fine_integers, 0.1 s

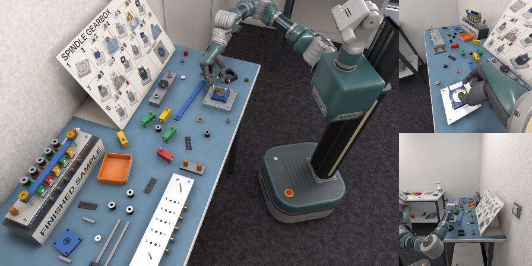R 516 -54 91, -19 55 -81, 95 31 -1, 14, tips 15 26 125, 15 65 125, 7 44 74, -10 41 66, -21 39 59. Base. Camera 734 801 915, -11 -60 -79, -98 17 0
51551,-5406,9094,-15269,-20931,-4812,1402,1491,2568,12462,1516,6543,12523,665,4396,7370,-962,4053,6597,-2143,3910,5905,0,0,0

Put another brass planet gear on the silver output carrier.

51568,-5389,12179,-15264,-20933,-4801,1222,1489,2778,12460,1496,6572,12522,659,4386,7340,-964,4057,6535,-2118,3914,5881,-2,1,-1
